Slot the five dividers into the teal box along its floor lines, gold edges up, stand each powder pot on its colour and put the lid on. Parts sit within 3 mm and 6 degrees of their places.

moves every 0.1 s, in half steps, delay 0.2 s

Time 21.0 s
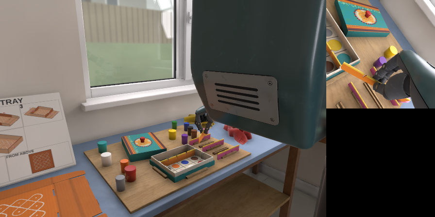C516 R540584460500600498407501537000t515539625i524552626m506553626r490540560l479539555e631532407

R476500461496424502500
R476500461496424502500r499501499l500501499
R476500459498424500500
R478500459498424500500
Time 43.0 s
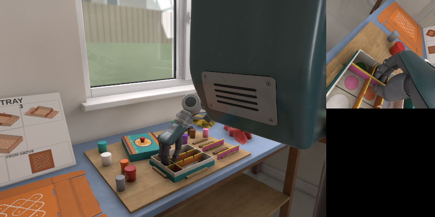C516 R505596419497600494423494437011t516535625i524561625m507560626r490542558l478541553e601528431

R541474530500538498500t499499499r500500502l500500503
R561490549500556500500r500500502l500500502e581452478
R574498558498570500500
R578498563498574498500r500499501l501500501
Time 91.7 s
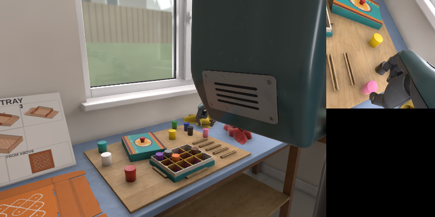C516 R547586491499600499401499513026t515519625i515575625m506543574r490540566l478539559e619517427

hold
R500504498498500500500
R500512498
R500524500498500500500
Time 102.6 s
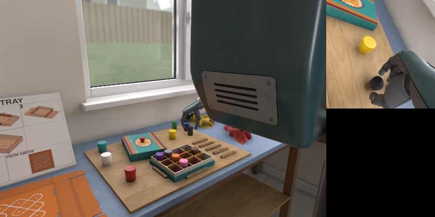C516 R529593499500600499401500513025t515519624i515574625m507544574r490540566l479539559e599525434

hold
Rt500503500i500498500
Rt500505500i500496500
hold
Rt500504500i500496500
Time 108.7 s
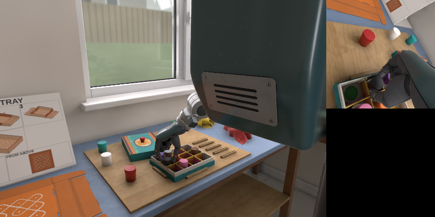C516 R501592416499600500401499514018t515524625i515569626m507545563r490542556l478542551e607533426

R510470535500504500500m499500506r500499505
R521482569500508500500m500500505l501498505
R527494601500510500500m500500502r500500502l501498503
R533498622500514500500m500500502r500500502l501499503
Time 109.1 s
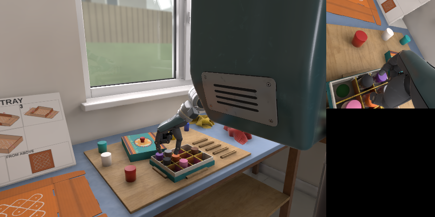C516 R502586422499600500401499515026t514519625i515575626m506544570r490540562l478541555e608529428

R537498629500514500500m500500502r500500502
R538498631502514500500r500500502
R536498631502514500500r500500502l500500501
R536498631502516500500e493482511
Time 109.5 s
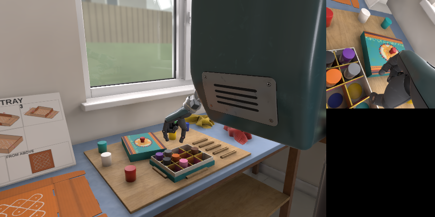C516 R509586448499600499403500524026t514519625i515575626m506544573r490540565l479539559e613522429

R537500629500516500500
R539500629500514500500
R537500629502514498500
R537498629502514498500
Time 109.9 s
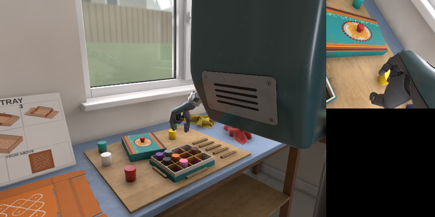C516 R516586476499600499406500535026t514519625i515575626m506544574r490540566l479539560e611519431

R537500625502514498500
R533500610502512500500
R527500587502510500500
R517500552502506498500
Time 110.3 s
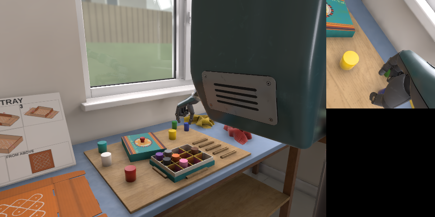C516 R523586503500600499410500543026t514519625i515575626m506544574r490540566l479539560e602521435

R508498523502504498500
hold
hold
hold
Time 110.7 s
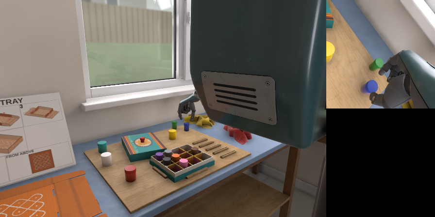C516 R526587514500600500412500547026t514519625i515575626m506544574r490540566l479539560e593521437

hold
R500502498500498500500
R502510498
R502522496
R501530494
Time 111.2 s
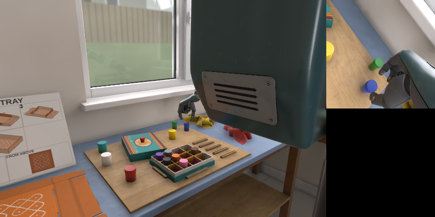C516 R526587514500600500412500547026t514519625i515575626m506544574r490540566l479539560e593522437

R500524496
R500514496
R500504496
hold
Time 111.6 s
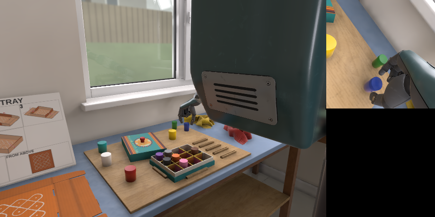C516 R526592514499600500411500546026t514519625i515575626m506544574r490540566l479539560e591524437

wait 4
R498496496
hold
R500496496
hold
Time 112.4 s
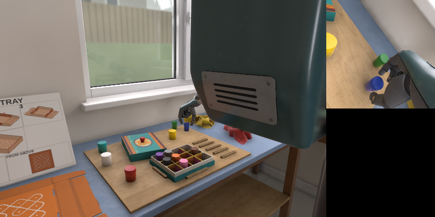C516 R526593514499600500411500546026t514519625i515575626m506544574r490540566l479539560e590524437

hold
Rt500506500i500493500
hold
Rt500505500i500493500
Rt500505500i500493500
Rt500505500i500493500
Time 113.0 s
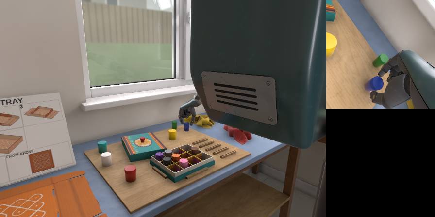C516 R526593514499600500411500546019t515523625i515570626m506544574r490540566l479539560e591524437

Rt500501499i500497499
Rt501505499i501494498r500500499l500500499
Rt501510498i502490497m500500497r500500497l501500497
R498492496t501510498
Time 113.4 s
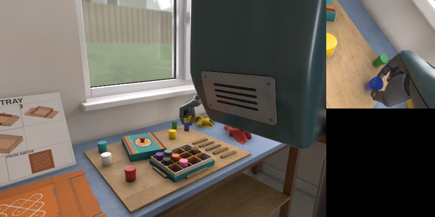C516 R526593514499600500411500546015t515525625i515565626m506544574r490540566l479539560e591524437

R499480494t501510498m500500497r500500497l501501497
R498460482500498500500m500500497r500500497l501500497
R495440455500494500500m500500497r500500497l500500498e553468498
R490440423500490500500m500500497r500500497l500500498
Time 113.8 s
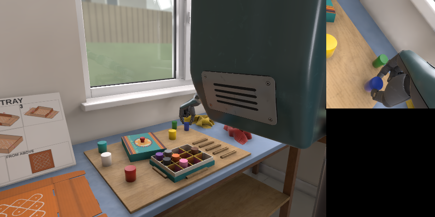C516 R526591514500600500411500546014t515526625i516564626m507544571r490540563l479539557e591524437

R487462390500486500500
R484486368498484500500m500500497r500501497l500501498
R480494361498484500500
R480498361498484500500
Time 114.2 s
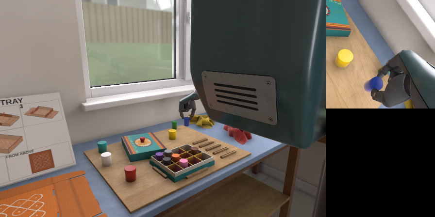C516 R525581499500600500409500541014t515526625i516564626m507544567r490540559l479540554e606517434

R480500361498482500500m500500497r500501499l500501498
R481500359498482500500
R481500359498482500500
R480500361498484500500m500501499r499501499
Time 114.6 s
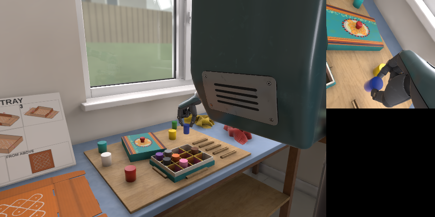C516 R522581471500600500404500530014t515526625i516564626m507544565r490541557l479541552e618514429

R482500363500484500500
R485500380500486500500
R490500408498488500500
R492500445
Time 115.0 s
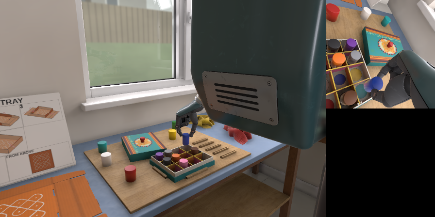C516 R520581445500600499402500520014t515526625i516564626m507545562r490542556l478541551e622513426

R495500473
R499500492500498500500
hold
hold
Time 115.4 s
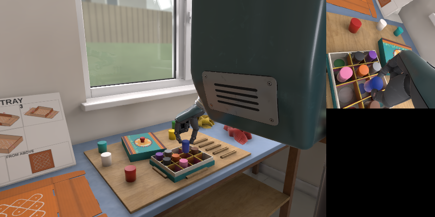C516 R518581429500600499401500513014t515526625i516564626m507545562r490542556l478541551e623515425

hold
hold
hold
R498500498
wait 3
R498504498500502502500
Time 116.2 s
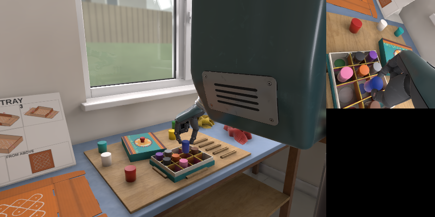C516 R518581429500600499401500512014t515526625i516564626m507545562r490542556l478541551e623515425

R498510498
R498522498502502502500
R498532498e496506500
R498540498
R498538498
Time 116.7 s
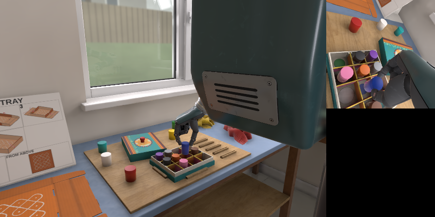C516 R518583429499600499401499513014t515526625i516565626m507545562r490542556l478541551e622516425

R500530496
R500516498
R500506498
hold
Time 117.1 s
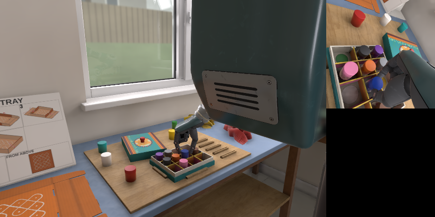C516 R517591429499600499401499514014t515526625i516564626m507545562r490542556l478541551e621519425

hold
hold
Rt501505499i500495499
R500500498500502500500t500499500i500499500
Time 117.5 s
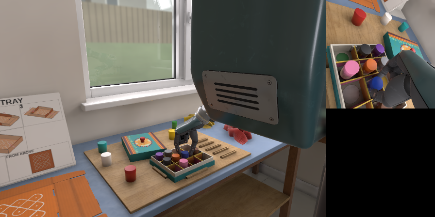C516 R517592429499600500401499514014t515526625i516565626m507545562r490542556l478541551e621519425

Ri500501500
Rt500498500i500502500
Rt500498500i500502500
R500498498t500497500i500503500
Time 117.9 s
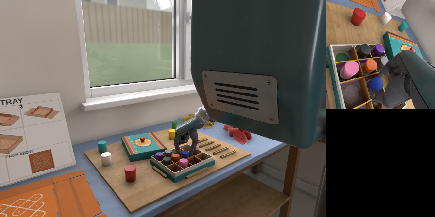C516 R517592429499600499401499514016t515524625i515566626m507545562r490542556l478541551e621519425

R498486500t500493500i500508500m500499504r500499504l500500502
R497474508500502500500t500496500m500498507l500499503
R496468534500510500500m500499508r500499507l501498506
R495472566500520500500m500500507l500499504
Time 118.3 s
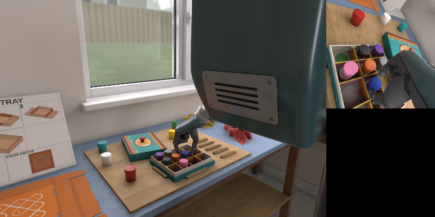C516 R517590429499600499401499515024t515520625i515572626m507544564r490541558l478541552e621519425

R493484600500530500500r500500504l500500503
R493494622500536500500m499500503r500500502l500500502
R494498632500540500500r500500502
R492496634500542500500m500500501
